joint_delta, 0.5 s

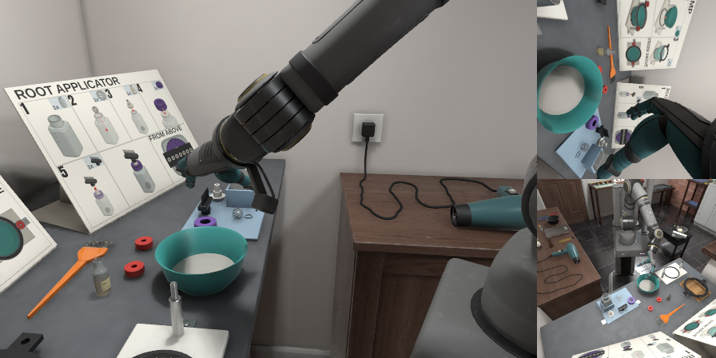R joints 1 5 28 128 -90 42 58, 480 51 149, 27 -69 -67, 93 36 0, 81, tips 13 -10 103, 18 89 104, 3 90 105. Torso joints 530. Base. Camera 130 455 357, 51 -78 -36, -84 -55 0

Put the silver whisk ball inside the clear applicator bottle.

R500498500502501500500500 B570518381
